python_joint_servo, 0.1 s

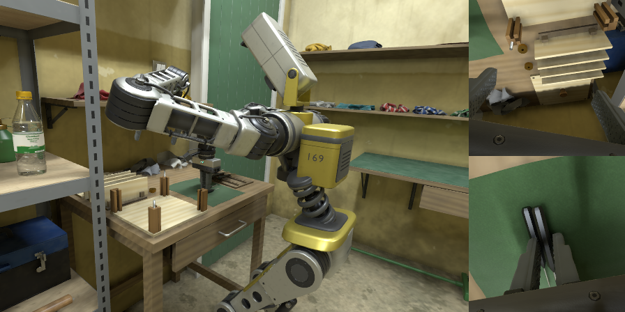R joints 96 7 -106 97 -85 74 0, 371 39 825, 0 0 -100, 100 -2 0, 15. L joints 122 66 -96 126 -88 89 -142, 407 248 1035, 43 1 -90, 33 93 17, 110. Torso joints 331. Base. Camera -298 791 1182, 57 -79 -22, -80 -59 6
right.servo_j([1.682, 0.115, -1.856, 1.692, -1.485, 1.290, -0.003])
right.gripper.move(0.015)
left.servo_j([2.133, 1.151, -1.668, 2.201, -1.532, 1.553, -2.475])
left.gripper.move(0.110)
torso.move(0.331)
base.move(0.000, 0.000, 0.000)

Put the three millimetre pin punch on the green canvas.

right.gripper.move(0.026)
